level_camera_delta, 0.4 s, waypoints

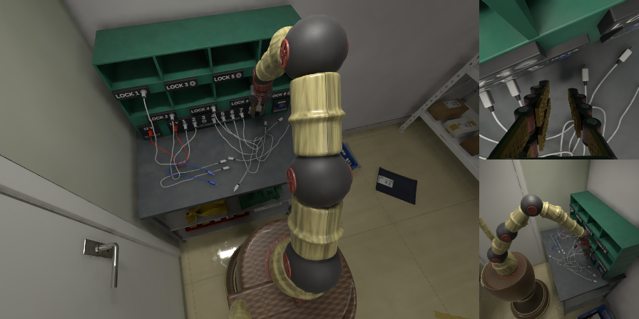R 89 776 712, -1 98 22, 100 3 -9, 25. Base. Camera 1696, 0 87 50, 100 0 0

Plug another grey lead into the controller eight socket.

R598499526499565504500 B500500500
